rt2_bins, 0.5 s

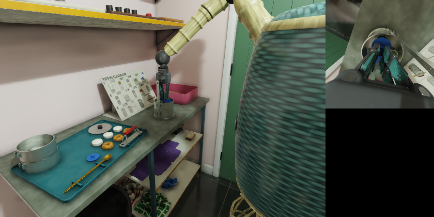R 646 -427 146, 0 -4 -100, 99 12 -1, 12. Base. Camera 192 504 471, 42 -83 -37, -90 -44 -3

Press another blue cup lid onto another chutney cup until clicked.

0 129 129 128 128 128 128 237 128 128 128
